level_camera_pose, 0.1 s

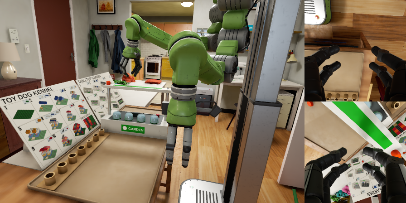R -120 137 988, -12 97 21, -86 1 -51, 30, tips 18 -23 147, 18 23 147, -18 23 146, -18 -23 147. L 78 259 407, 1 100 1, -20 1 -98, 60, tips 18 38 146, 18 -38 146, -18 -38 146, -18 38 146. Base. Camera 453, 1 29 96, 100 -3 0
R470534497488597521414501449030t500500500i500500500m500500500r500500500 L520565352501600501480501402060t500500500i500500500m500500500r500500500 B500500500

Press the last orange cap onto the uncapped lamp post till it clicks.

R472533498488597520414500449030i500499499 L521564352500600500480500402060m500499500r500501500 B499450499
